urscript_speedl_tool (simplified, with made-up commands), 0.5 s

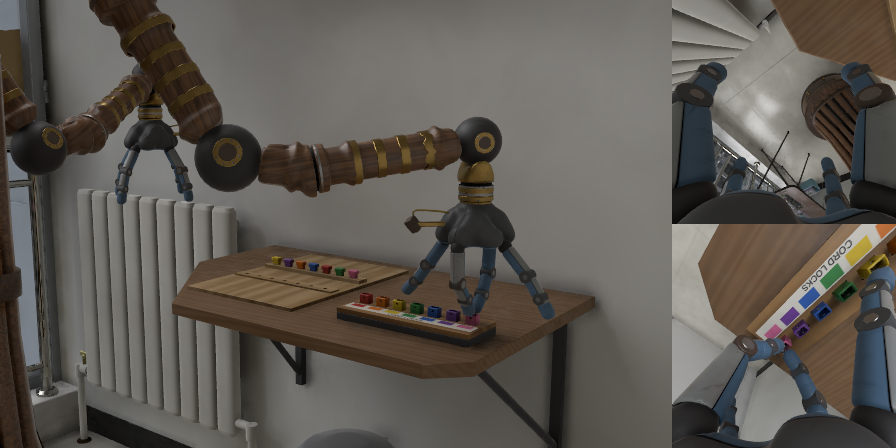R 237 372 1353, 0 100 0, 62 0 78, 5, tips 0 -13 178, 135 0 167, 0 12 178, -137 0 165. L -455 257 1986, 0 100 0, 88 0 -48, 195, tips 0 110 179, 110 0 179, 0 -110 179, -110 0 179. Camera 432, 0 17 99, 100 0 0

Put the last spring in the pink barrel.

right: speedl(in_tool([-0.001, 0.000, 0.003, 0.00, 0.00, 0.00]), a=5)
right: rq_move(244)
right: set_thumb([0.000, -0.006, 0.000])
right: set_index([-0.010, 0.000, 0.010])
right: set_middle([0.000, 0.006, 0.002])
right: set_ring([0.000, 0.000, 0.000])
left: speedl(in_tool([0.000, 0.000, 0.000, 0.00, 0.00, 0.00]), a=5)
left: rq_move(0)
left: set_thumb([0.000, 0.000, 0.000])
left: set_index([0.000, 0.000, 0.000])
left: set_middle([0.000, 0.000, 0.000])
left: set_ring([0.000, 0.000, 0.000])
